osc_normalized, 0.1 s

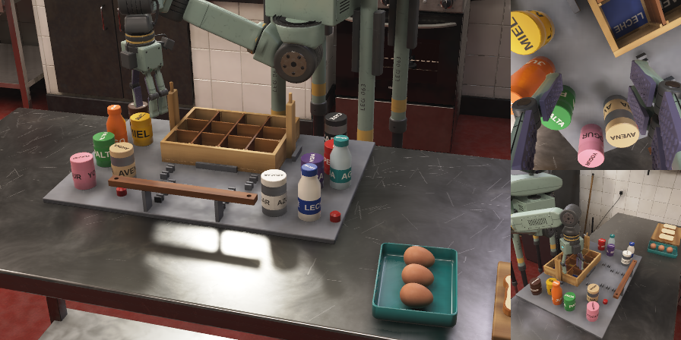R 657 -150 1032, -1 1 -100, 24 97 1, 64. Base. Camera 1924 971 1738, -74 -49 -47, -54 84 -3

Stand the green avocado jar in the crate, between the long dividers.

[0.072, -0.084, 0.017, -0.003, 0.006, -0.109, -0.07, 0.000, 0.000, 0.000]
